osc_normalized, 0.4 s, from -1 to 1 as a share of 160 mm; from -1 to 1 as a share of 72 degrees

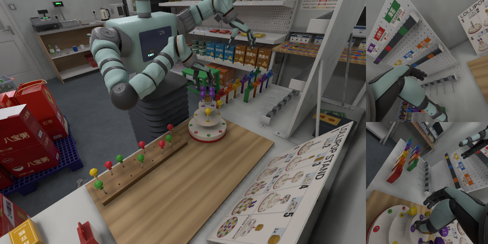R 366 21 227, 13 -8 -99, 54 84 0, 41, tips 13 13 104, 18 66 106, 4 66 105. L 420 202 357, 0 0 -100, -87 -50 0, 81, tips 13 10 103, 18 -89 104, 3 -90 105. Base. Camera 838 -525 577, -60 52 -61, 69 72 -7

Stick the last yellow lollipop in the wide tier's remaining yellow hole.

[0.025, -0.464, 0.299, -0.009, -0.009, 0.112, 0.00, 0.000, 0.000, 0.000, 0.000, 0.000, 0.000, 0.000, 0.000, 0.000, 0.000, 0.000, 0.000, 0.000, 0.000, 0.000, -1.00, 0.000, 0.000, 0.000, 0.000, 0.000, 0.000, 0.000, 0.000, 0.000, 0.000, 0.000, 0.000]
